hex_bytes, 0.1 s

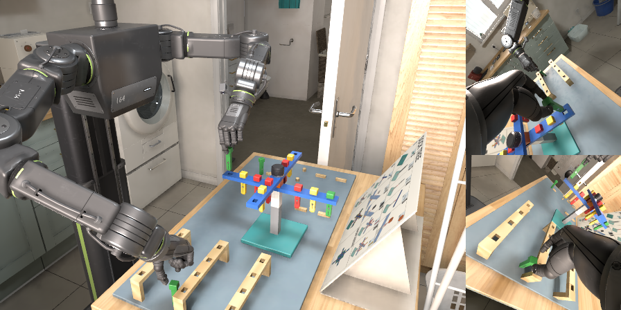R -133 534 576, 0 100 0, 51 0 86, 16, tips 13 19 104, 13 59 105, 5 36 62, -8 34 55, -18 33 50. L -17 391 872, 0 100 0, 47 0 88, 5, tips 13 -26 104, 13 -50 105, 6 -38 53, -8 -36 47, -19 -35 43. Base. Camera 1476, -1 43 91, 100 2 0

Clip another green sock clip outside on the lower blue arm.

7FA810800800800800CDC80080080080080080080080080080080080080080080080180D804800800800FFF800800800800800800800800800800800800800800800800800800
